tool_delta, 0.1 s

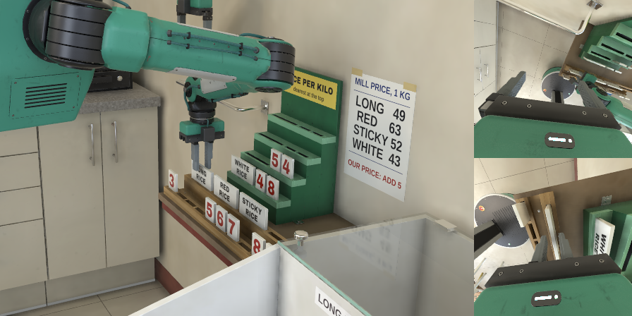R -80 577 1679, 0 100 0, 88 0 48, 24. L -114 276 1885, 0 100 0, 62 0 -78, 110. Base. Camera 675, 1 31 95, 100 -2 0

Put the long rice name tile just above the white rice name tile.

R500500510500500500500 L500500500500500500500 B500500500
